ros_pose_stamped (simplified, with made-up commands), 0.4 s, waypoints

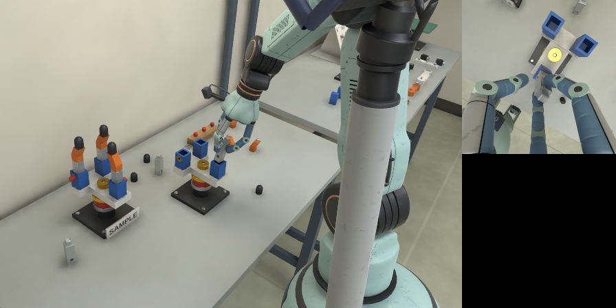R 356 -100 1003, 20 20 -96, 2 -98 -20, 24, tips 0 -26 147, 16 7 149, -14 6 148. Base. Camera -135 672 1609, 43 -70 -57, -81 -58 11
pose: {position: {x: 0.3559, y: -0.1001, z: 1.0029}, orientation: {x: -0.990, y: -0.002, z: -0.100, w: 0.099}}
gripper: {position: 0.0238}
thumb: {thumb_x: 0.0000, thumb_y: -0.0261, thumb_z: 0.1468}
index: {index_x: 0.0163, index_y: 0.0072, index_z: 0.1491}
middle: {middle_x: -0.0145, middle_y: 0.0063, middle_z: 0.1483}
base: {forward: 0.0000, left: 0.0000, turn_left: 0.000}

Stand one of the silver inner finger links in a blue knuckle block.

pose: {position: {x: 0.3541, y: -0.1012, z: 1.0000}, orientation: {x: -0.991, y: -0.002, z: -0.098, w: 0.093}}
gripper: {position: 0.0092}
thumb: {thumb_x: 0.0000, thumb_y: -0.0261, thumb_z: 0.1469}
index: {index_x: 0.0086, index_y: 0.0055, index_z: 0.1463}
middle: {middle_x: -0.0071, middle_y: 0.0048, middle_z: 0.1460}
base: {forward: 0.0000, left: -0.0002, turn_left: 0.000}
